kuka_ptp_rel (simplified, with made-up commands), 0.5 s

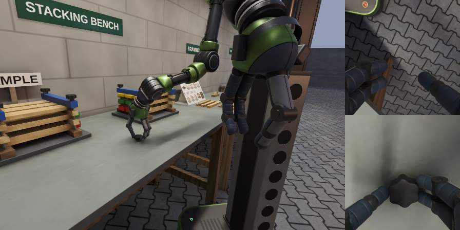R joints -30 1 75 -40 -62 -103, 465 -74 26, 0 0 -100, -85 53 0, 32, tips 0 -25 146, 12 25 147, -12 25 147. L joints 40 -11 128 -32 -91 -133, 296 477 258, 0 0 -100, -9 100 0, 37, tips 0 28 145, 12 -26 146, -12 -27 147. Torso joints 816. Base. Camera 460 709 354, -18 -94 -28, -98 18 4

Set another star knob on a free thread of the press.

R: PTP_REL {A1 0.02, A2 -0.44, A3 1.63, A4 0.39, A5 -0.89, A6 -0.86}
R: GRIP(15.3)
R: SET_thumb({thumb_x 0.0, thumb_y 12.5, thumb_z -5.9})
R: SET_index({index_x 0.0, index_y -11.5, index_z -4.3})
R: SET_middle({middle_x 0.0, middle_y -11.1, middle_z -4.2})
L: GRIP(37.5)
